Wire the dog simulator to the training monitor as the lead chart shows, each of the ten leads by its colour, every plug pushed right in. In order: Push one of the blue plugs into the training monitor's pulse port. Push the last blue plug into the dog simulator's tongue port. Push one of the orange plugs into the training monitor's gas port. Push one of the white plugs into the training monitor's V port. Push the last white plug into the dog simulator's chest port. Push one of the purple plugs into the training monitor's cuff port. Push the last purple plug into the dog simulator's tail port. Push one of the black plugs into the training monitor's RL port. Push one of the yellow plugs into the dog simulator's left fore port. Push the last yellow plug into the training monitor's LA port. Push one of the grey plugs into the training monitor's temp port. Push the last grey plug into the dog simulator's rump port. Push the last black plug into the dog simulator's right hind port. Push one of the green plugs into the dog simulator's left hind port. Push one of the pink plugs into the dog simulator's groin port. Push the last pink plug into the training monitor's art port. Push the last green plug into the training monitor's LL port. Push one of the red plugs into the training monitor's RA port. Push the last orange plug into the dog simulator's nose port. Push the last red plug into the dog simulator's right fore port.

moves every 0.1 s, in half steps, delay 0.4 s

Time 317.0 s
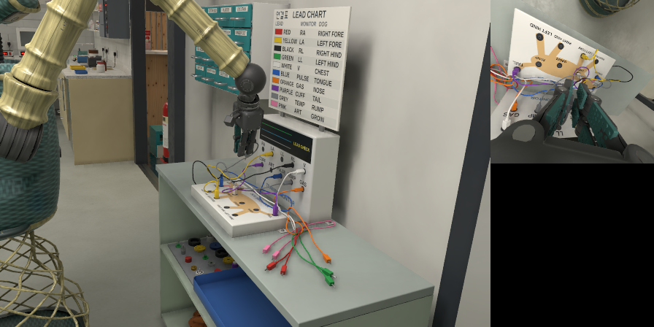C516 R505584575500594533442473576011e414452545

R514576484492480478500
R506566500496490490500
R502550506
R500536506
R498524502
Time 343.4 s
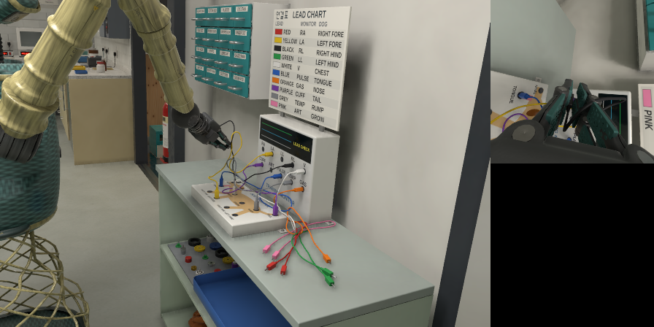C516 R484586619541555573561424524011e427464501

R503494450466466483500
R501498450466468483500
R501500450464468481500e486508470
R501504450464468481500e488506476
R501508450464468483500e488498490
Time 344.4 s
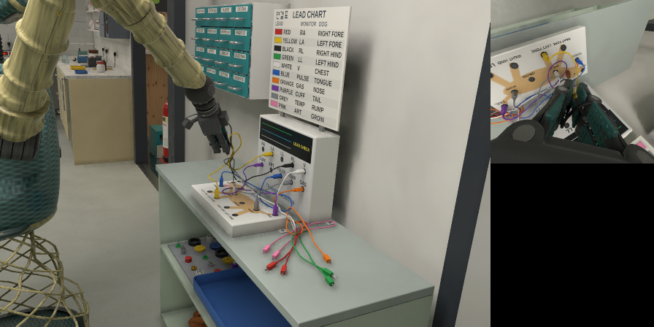C516 R485583591525584548501450587011e417468479

R499534454464472483500e487468558
R501554452472480488500e501474564
R503572456482488492500e517482568
R506572476492494496500e529490574
R506562496e531496576
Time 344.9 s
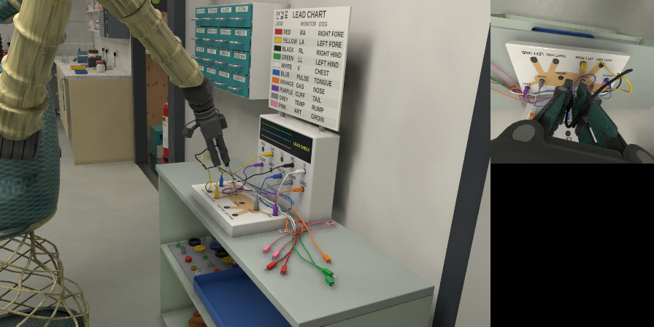C516 R485590576529593523465488593011e413460489

R504544504e525496568
R500530504e517496554
R498520500e509498538
R498516500e506500526
Re504500514
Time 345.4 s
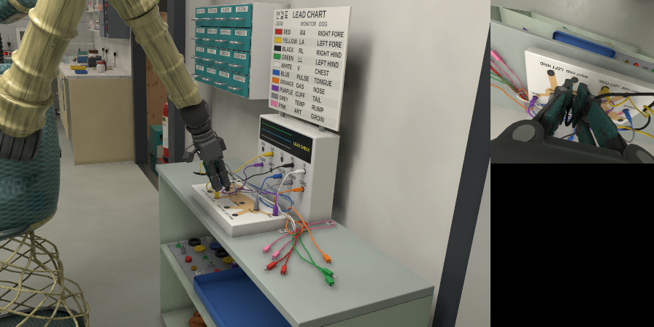C516 R487608568532593515457500590011e420458507

hold
hold
hold
hold
hold
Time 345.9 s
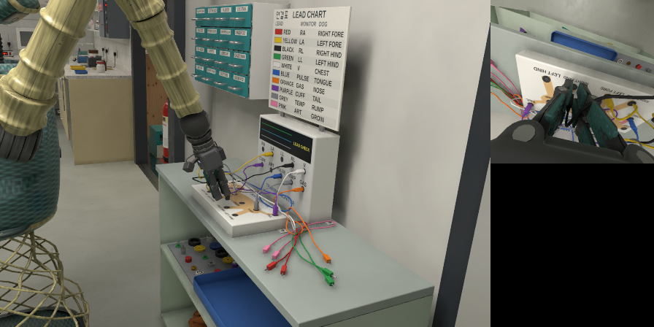C516 R487613569532593515457500590011e421457514

hold
R500502500
R500504502
R498506504
R498508504
R498508504
R500508502
R500510500
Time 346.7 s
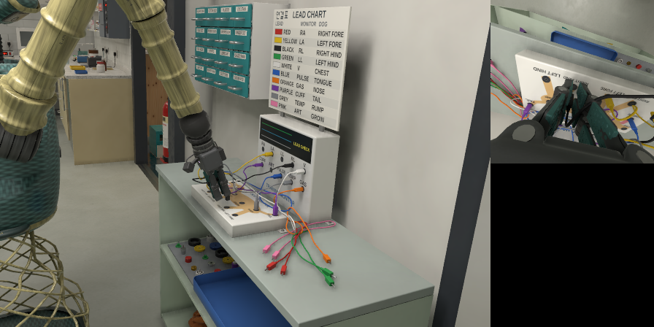C516 R487613569532593515457500590011e422457516

R500510500e502500524
R498508500e504502516
R498510500e510504504
R500512500e514508492
R500514500e516514482
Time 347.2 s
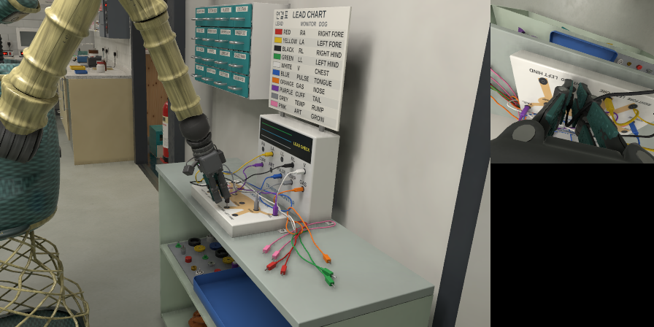C516 R486616569532593515457500590011e422457523

R502514500e516516482
R502514500e516512488
R502518500e518514492
R502520502500500502500
R502518500
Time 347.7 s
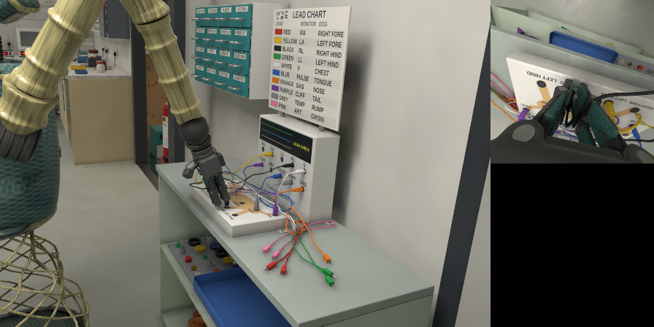C516 R486618569533593515457500590011e425459520

R500500500500500500500
hold
hold
hold
hold
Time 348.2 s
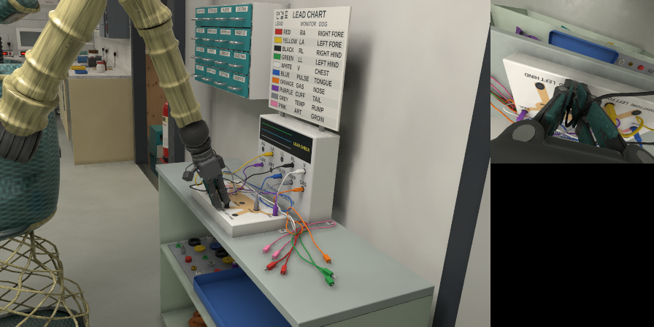C516 R486619569533593516457500590011e427461517

hold
R500500502500500502500
R500500500500500502516
hold
R500500500
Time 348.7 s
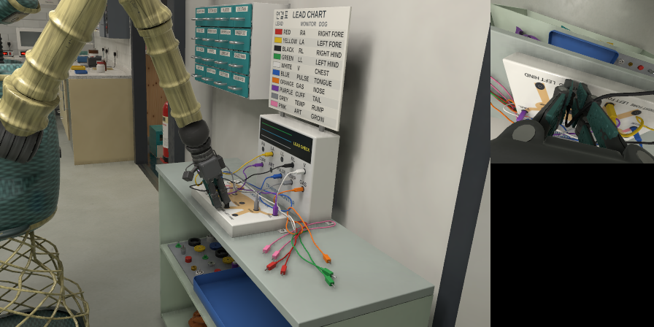C516 R486619569533593516457500590011e427461518

hold
hold
R500492502e496496496
R500486500e490494490
Re492496492
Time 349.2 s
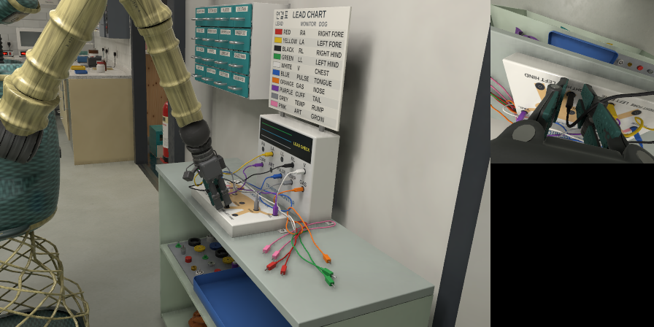C516 R486619569532593516457500590027e426460520

R498496500
hold
hold
R500488502
R502474502
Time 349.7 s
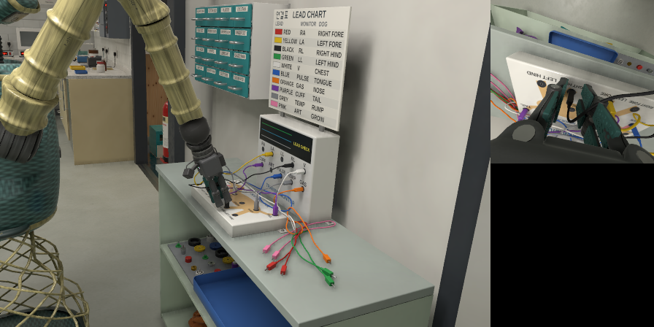C516 R486618569532593516457500590027e425459519

R502456502
R502442502
R502434502e474508402
R504430502
R504432502
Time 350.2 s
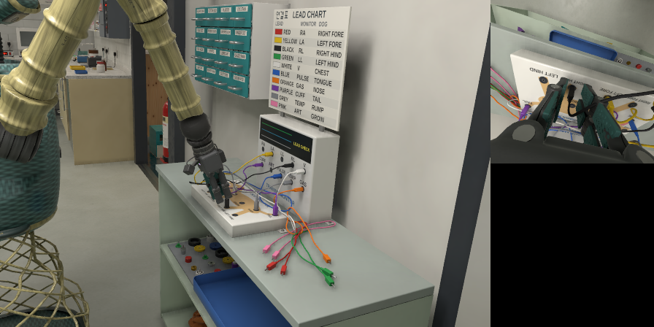C516 R487612569533593516457500590027e421458512

R504440504
R502454504e483508460
R498464502
R494472500
hold
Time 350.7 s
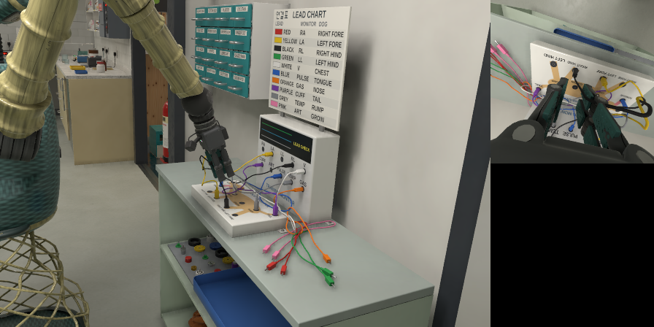C516 R488596570533593516457500590027e415459494

hold
hold
hold
hold
hold
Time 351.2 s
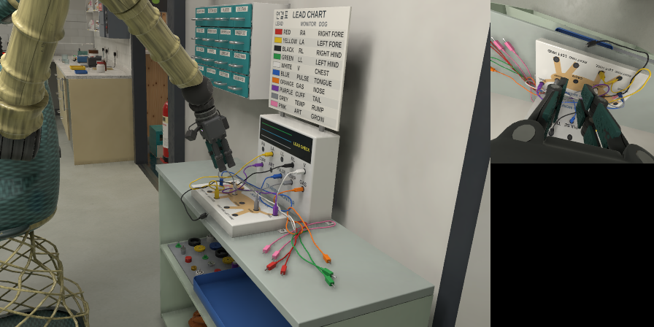C516 R488590570532593516457500590027e412460487

R500500502
R500500502
hold
hold
hold
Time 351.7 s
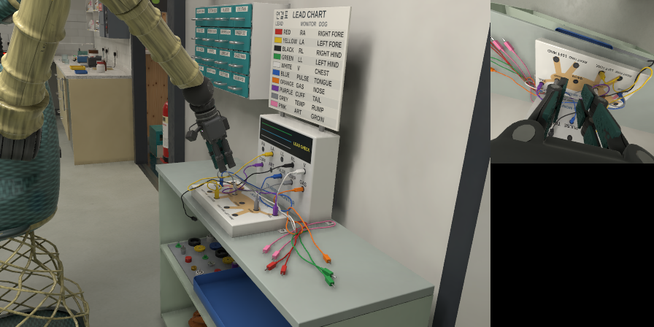C516 R488590570532593516457500590027e412460487

hold
hold
hold
hold
hold
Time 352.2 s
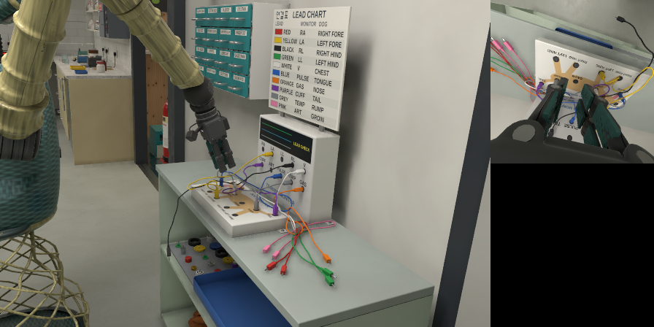C516 R488590570532593516457500590027e412460488

hold
hold
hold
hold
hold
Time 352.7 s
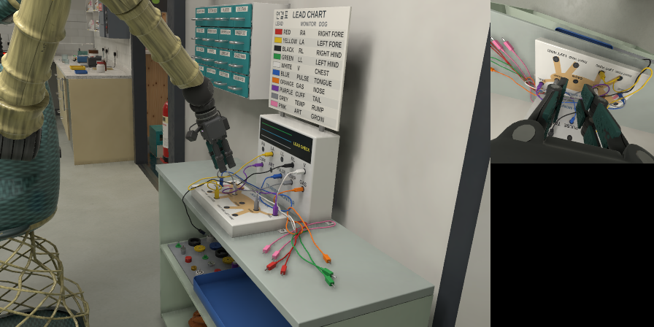C516 R488590570532593516457500590027e412460488

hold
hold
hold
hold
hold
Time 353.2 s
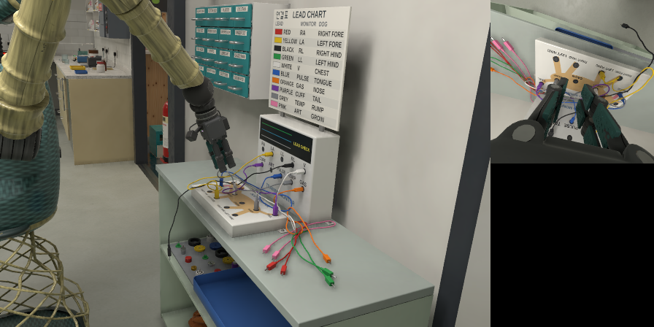C516 R488590570532593516457500590027e412460488

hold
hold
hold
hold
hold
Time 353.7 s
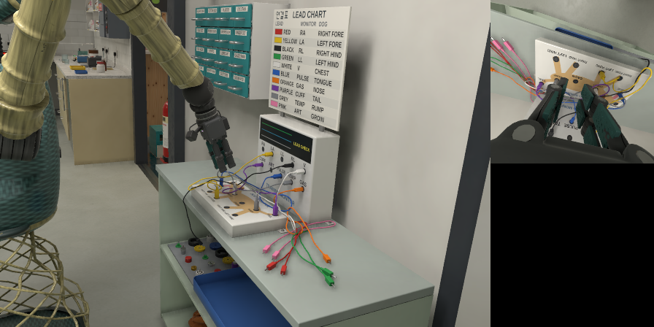C516 R488590570532593516457500590027e412460488

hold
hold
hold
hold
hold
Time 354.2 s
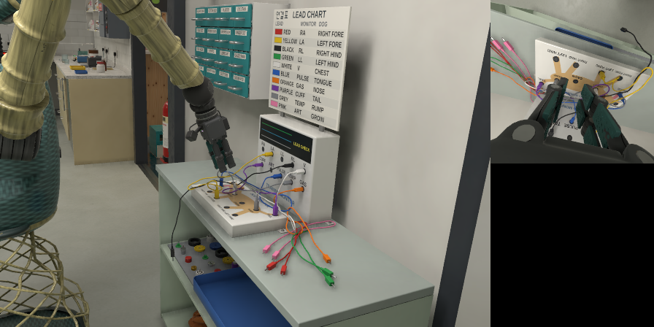C516 R488590570532593516457500590027e412460488

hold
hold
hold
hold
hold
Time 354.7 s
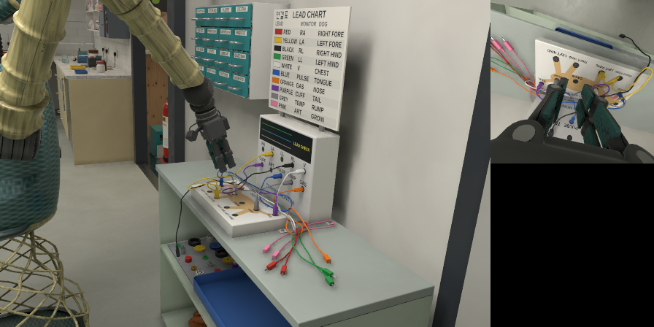C516 R488590570532593516457500590027e412460488

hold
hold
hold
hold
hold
